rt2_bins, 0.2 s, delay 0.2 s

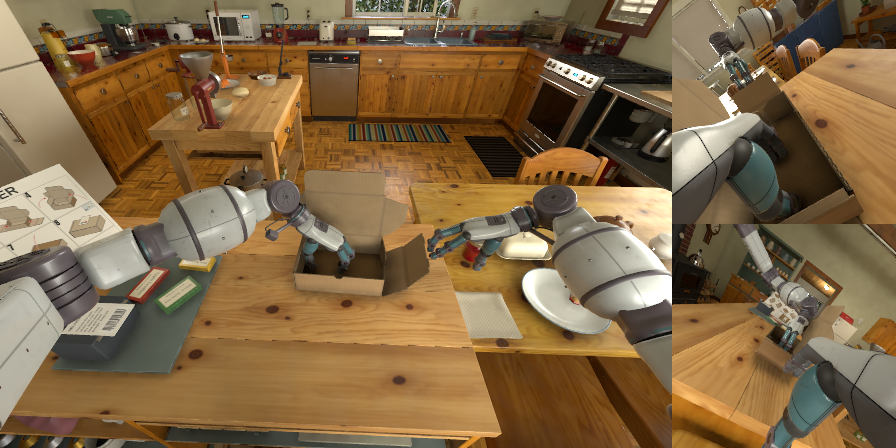R 720 -232 74, -2 33 -94, -5 94 33, 116, tips 21 -12 152, 30 122 156, 6 127 155. L 686 118 23, 0 0 -100, -7 100 0, 60, tips 22 -17 153, 30 -99 154, 6 -98 154. Base. Head 9 41. Camera 160 12 648, 75 11 -66, 15 -99 0

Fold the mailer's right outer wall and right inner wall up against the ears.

0 127 156 130 151 130 127 62 128 131 127 128 125 128 128 122 128 128 128 128 128 128 128 130 128 128 128 127 129 129 128 127 129 128 128 128 128 128
